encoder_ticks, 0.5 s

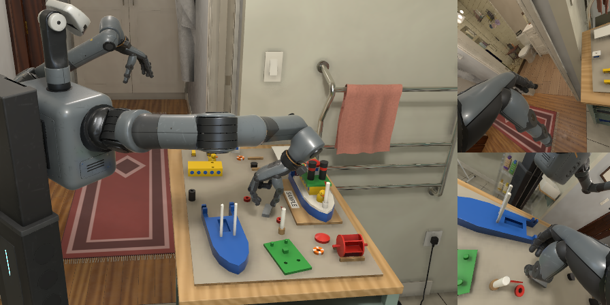R joints 53 103 -67 94 138 -90 -116, 399 -469 960, 0 0 -100, -43 90 0, 28, tips 17 25 123, 26 69 124, 6 69 125, -13 40 67. L joints 39 68 -12 126 64 -96 48, 547 262 1147, 0 0 -100, -100 0 0, 96, tips 17 13 122, 29 -106 123, 6 -107 125, -18 -107 121. Torso joints 652. Base. Camera -669 -1177 1711, 71 57 -42, 64 -77 4
2655,3218,1286,3120,3619,1023,730,28,17,25,123,26,69,124,6,69,125,-13,40,67,2494,2827,1913,3478,2771,953,2592,96,17,13,122,29,-106,123,6,-107,125,-18,-107,121,652,0,0,2048

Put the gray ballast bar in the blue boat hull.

2687,3157,1214,3084,3607,1070,719,28,17,24,123,25,69,124,6,69,124,-13,40,67,2494,2827,1912,3477,2770,954,2592,96,17,13,122,29,-106,123,6,-107,125,-18,-107,121,652,0,0,2048
